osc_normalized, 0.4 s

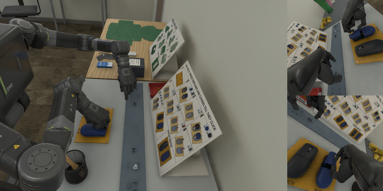R 384 -43 854, -9 1 -100, 99 -7 -9, 7, tips 18 29 107, 18 59 108, 6 44 67, -10 41 61, -21 40 54. L 487 135 887, 0 0 -100, -38 93 0, 32, tips 15 -14 124, 15 -79 125, 6 -43 74, -9 -40 66, -21 -39 59. Base. Camera 525 -576 1493, 6 76 -65, 100 -2 7

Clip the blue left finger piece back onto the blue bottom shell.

[-0.051, -0.002, -0.084, 0.000, 0.000, 0.000, 0.89, 0.000, 0.000, 0.000, 0.000, 0.000, 0.000, 0.000, 0.000, 0.000, 0.000, 0.000, 0.000, 0.000, 0.000, 0.000, 0.000, 0.000, 0.000, 0.000, 0.000, 0.000, 0.34, 0.000, 0.000, 0.000, 0.000, 0.000, 0.000, 0.000, 0.000, 0.000, 0.000, 0.000, 0.000, 0.000, 0.000, 0.000, 0.000, 0.000, 0.000]
